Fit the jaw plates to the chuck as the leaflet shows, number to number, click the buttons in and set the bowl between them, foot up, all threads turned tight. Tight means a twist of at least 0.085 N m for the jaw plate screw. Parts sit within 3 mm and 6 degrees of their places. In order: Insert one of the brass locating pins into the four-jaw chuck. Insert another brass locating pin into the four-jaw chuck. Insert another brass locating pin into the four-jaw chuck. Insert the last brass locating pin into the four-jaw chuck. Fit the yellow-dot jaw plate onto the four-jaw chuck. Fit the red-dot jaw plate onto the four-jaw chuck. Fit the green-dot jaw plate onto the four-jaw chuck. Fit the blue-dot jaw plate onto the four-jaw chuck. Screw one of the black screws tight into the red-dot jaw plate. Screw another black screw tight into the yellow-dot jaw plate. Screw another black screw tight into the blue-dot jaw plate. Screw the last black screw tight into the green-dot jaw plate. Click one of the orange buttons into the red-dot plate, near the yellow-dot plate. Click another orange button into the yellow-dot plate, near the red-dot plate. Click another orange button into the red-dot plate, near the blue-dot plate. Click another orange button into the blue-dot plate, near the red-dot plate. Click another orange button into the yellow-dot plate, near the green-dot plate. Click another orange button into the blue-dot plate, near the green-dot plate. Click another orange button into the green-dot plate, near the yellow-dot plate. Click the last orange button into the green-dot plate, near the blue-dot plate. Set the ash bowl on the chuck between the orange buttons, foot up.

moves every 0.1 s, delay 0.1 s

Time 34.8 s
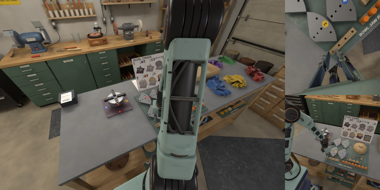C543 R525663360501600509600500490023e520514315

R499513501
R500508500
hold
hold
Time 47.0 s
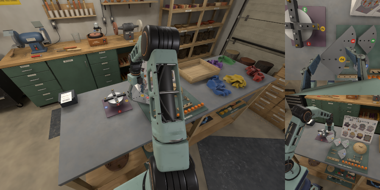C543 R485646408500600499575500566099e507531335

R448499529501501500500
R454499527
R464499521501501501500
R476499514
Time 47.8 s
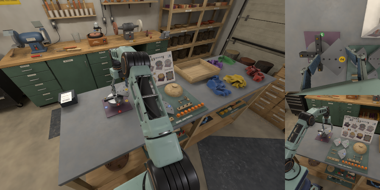C543 R456646424500600500576500565099e491552346

hold
hold
R500498501
hold
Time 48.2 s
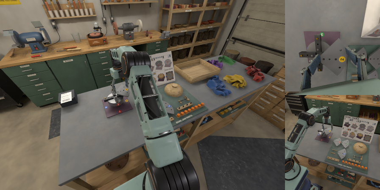C543 R457646424500600500576500565099e491552346

hold
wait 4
R500504499
R500510499
R500512500
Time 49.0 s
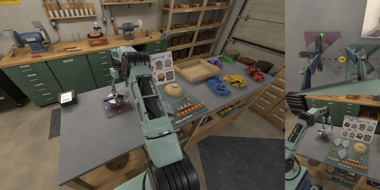C543 R457646424500600500576500565099e491552346

R500509500
R500505500
hold
hold
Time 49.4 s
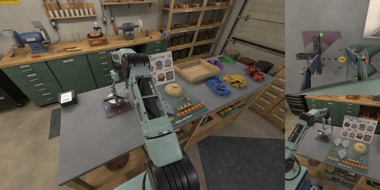C543 R457650424500600500576500565099e491554346

hold
R500501500
R500503500
R500503500
R500501499500500500510
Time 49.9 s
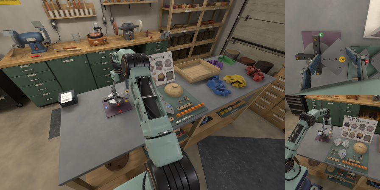C543 R457652424500600500576500565099e491554347

R500501499500500500507
hold
hold
hold
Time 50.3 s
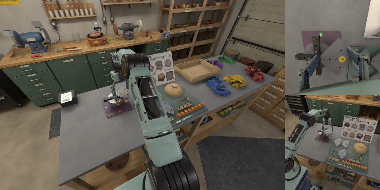C543 R457652424500600500576500565106e491554347

hold
R500488500
R504477500500502500503
R523478497500508500500
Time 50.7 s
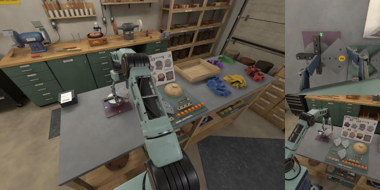C543 R457649424500600500576500565106e491553346

R545488494499514500500
R560495493500519500500
R565501492500521500500
R566507491500522500500
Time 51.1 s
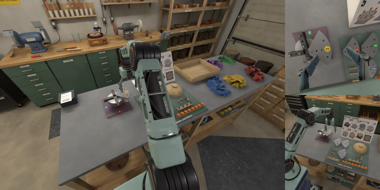C543 R476644421500600501589500546109e499543343

R564514493499521500500
R549529495499516500500
R533543496500511500500
R516541498
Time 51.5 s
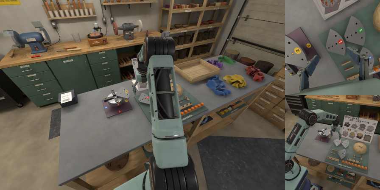C543 R500653418499600500598501519109e509538341

R507530499500502499500
R501515500
hold
hold
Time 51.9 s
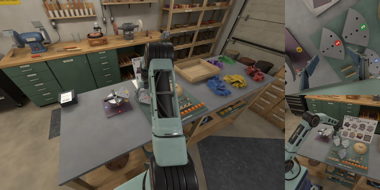C543 R504664418500600500599500516109e511544345

hold
hold
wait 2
R500508500
R500516500
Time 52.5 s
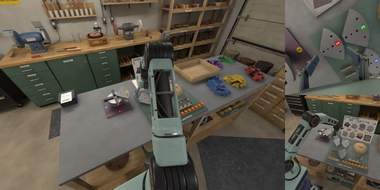C543 R504664418500600500599500516109e511544345

R500518501
R500515501
R500509500
hold
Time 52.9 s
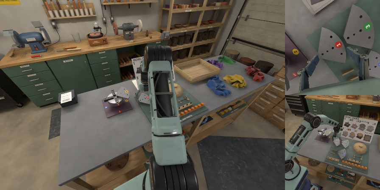C543 R504671418500600500599500516109e511547347

hold
R500500500500500500480
hold
hold
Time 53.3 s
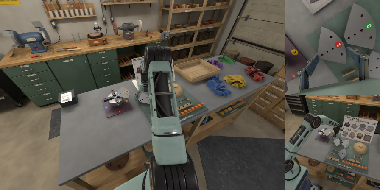C543 R504671418500600500599500516109e511548347

hold
hold
hold
hold
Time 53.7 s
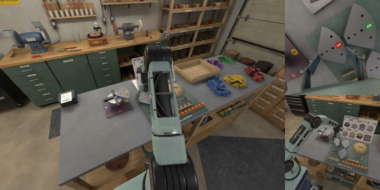C543 R504671418500600500599500516100e511548347

hold
R500489500
R500476500
R499458500
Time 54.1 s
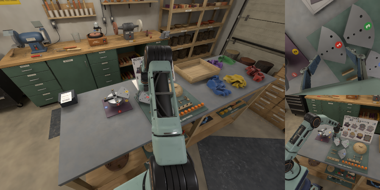C543 R504669417500600500599500516100e511547347

R495447498500503500500
R481449492500515500500
R465462486500528500500
R452481482500537500500
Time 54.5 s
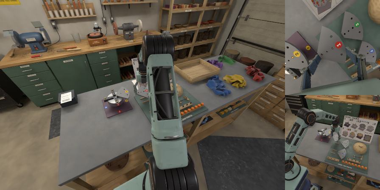C543 R498649416500600500600500500100e508537340

R445494480500543500500e468492486
R443500478499546500500e465496487
R444500478499545500500
R444500478500544501500
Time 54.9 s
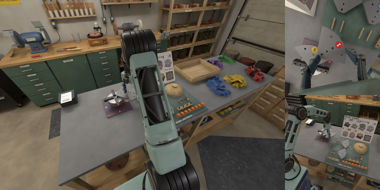C543 R478646408501600500585499447100e494532333

R446500479500543500500
R453499483500538500500
R462499486500530500500
R475499490500521501500
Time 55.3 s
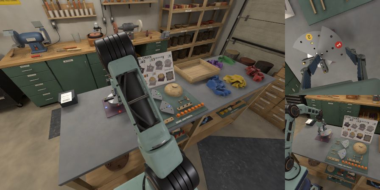C543 R453646399500600500533499405099e480533327

R484500493500514501500
R493500497500507500500
hold
R500499500
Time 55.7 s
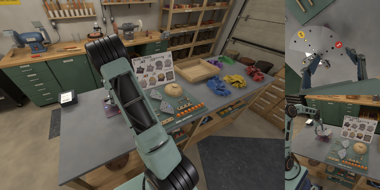C543 R447646397500600500515500401099e475534324

hold
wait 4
R501503501
R501508501
R500510501500499500500
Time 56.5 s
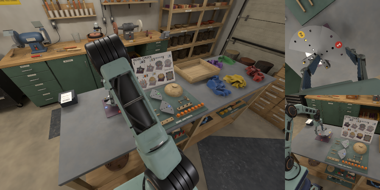C543 R447646397500600500515500401099e474534324

R500508501
R500504500
hold
hold
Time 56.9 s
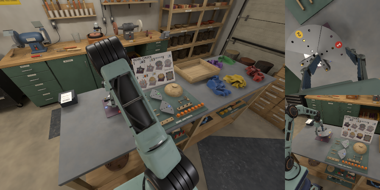C543 R447650397500600500516500401099e474536325

hold
R500502500
R500504500
hold
R501501500500500500510
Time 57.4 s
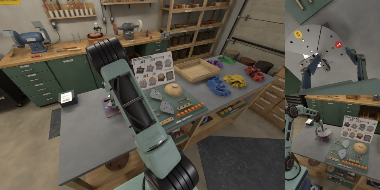C543 R447651397500600500516500401099e474536326

R501500500500500500507
hold
hold
hold
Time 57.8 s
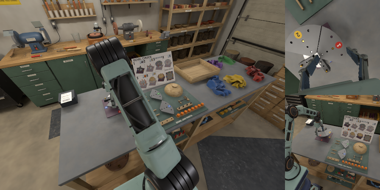C543 R447651397500600500516500401107e474536326

hold
R500490500
R502481501500501500500
R516480508500506500503
R532485517500512500500
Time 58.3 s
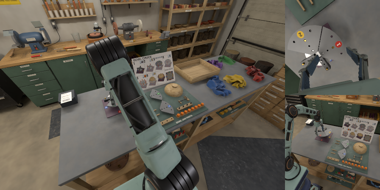C543 R447647397500600500516500401107e475534325

R546492525500517500500
R552499528500519500500
R554502529500520500500
R555502530500521500500
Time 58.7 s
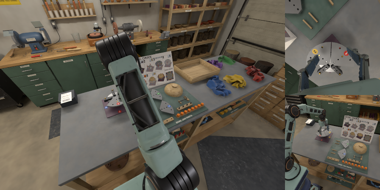C543 R465643407500600500493500400110e481534329

R556503530500521500500
R554506529500520500500
R554512529500519499500
R551518527500519499500
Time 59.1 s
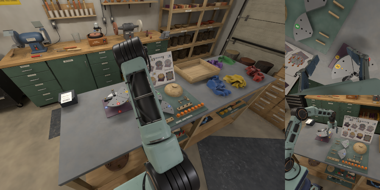C543 R489645419500600500462499407110e489540338

R550524527501519500500
R548527526501518500500
R546526525501516500500
R541524522501515500500
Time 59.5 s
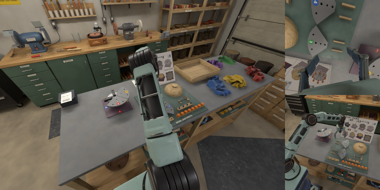C543 R511654431500600499438499422110e499554349

R528519515501511500500
R515514509501506499500
R506507504
hold
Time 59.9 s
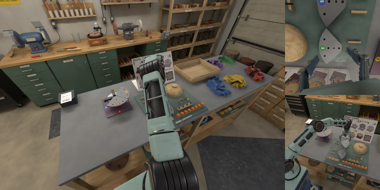C543 R524663437500600499426500433110e508566355

hold
hold
hold
hold
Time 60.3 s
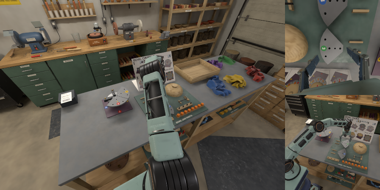C543 R525664438500600500426500433110e508566355

hold
R499508503
R499517505
R500520504500499501500
R500516502
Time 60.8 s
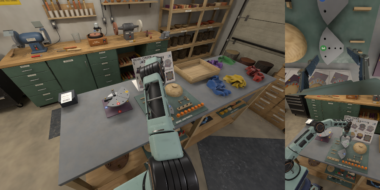C543 R525667439501600500426500433110e508570356

R500509500
R499503500
hold
hold
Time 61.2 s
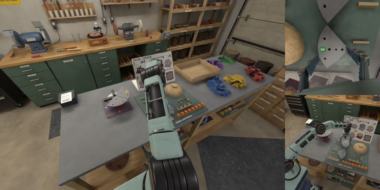C543 R525672439500600500426500432110e509573357

hold
R500500500500500499479
hold
R500500500500500500500
hold
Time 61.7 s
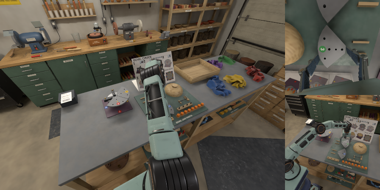C543 R525672439500600500426500432102e509572357

hold
hold
hold
hold
